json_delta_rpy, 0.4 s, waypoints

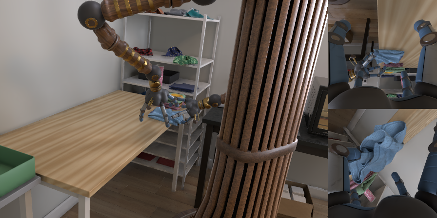R 578 -56 821, 71 52 -47, 38 28 88, 93, tips 0 -58 178, 144 0 160, 0 55 178, -145 0 158. L 441 155 900, 30 -40 -87, 21 91 -35, 195, tips 0 110 179, 110 0 179, 0 -110 179, -110 0 179. Base. Camera -821 1009 1427, 78 -54 -32, -55 -83 9

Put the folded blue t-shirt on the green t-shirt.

{"right": {"position": {"x": -2.4, "y": -0.8, "z": 6.2}, "rotation": {"roll": 0.4, "pitch": -0.7, "yaw": 0.0}, "grip": 0.44, "thumb": {"thumb_x": 0.0, "thumb_y": 3.0, "thumb_z": 0.6}, "index": {"index_x": 1.1, "index_y": 0.0, "index_z": -1.5}, "middle": {"middle_x": 0.0, "middle_y": -2.7, "middle_z": 0.0}, "ring": {"ring_x": 0.0, "ring_y": 0.0, "ring_z": -0.5}}, "left": {"position": {"x": 0.0, "y": -0.2, "z": 0.0}, "thumb": {"thumb_x": 0.0, "thumb_y": 0.8, "thumb_z": 0.2}, "index": {"index_x": -0.3, "index_y": 0.0, "index_z": 0.0}, "middle": {"middle_x": 0.0, "middle_y": -0.1, "middle_z": 0.0}, "ring": {"ring_x": 0.1, "ring_y": 0.0, "ring_z": 0.1}}, "base": {"forward": -0.2, "left": 0.0, "turn_left": 0.0}}
